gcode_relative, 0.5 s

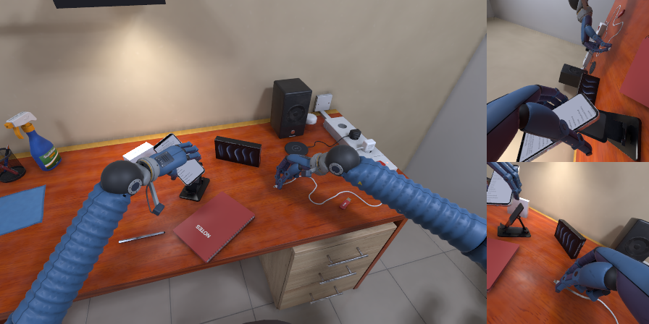R 623 -302 47, 5 42 -91, 98 15 13, 0, tips 16 39 144, 15 55 142, 6 36 71, -9 36 57. L 697 2 128, 60 -18 -78, -32 84 -44, 68, tips 15 1 146, 24 -88 142, 6 -77 142, -10 -79 137. Camera 92 -25 668, 72 -20 -66, -26 -97 1

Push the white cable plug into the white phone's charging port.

T1 G91 G1 X-22.4 Y32.1 Z2.8 A0.0 B-2.4 C-0.1 S0.0
T2 G91 G1 X-20.3 Y11.4 Z5.2 A-9.6 B8.4 C14.4 S53.0
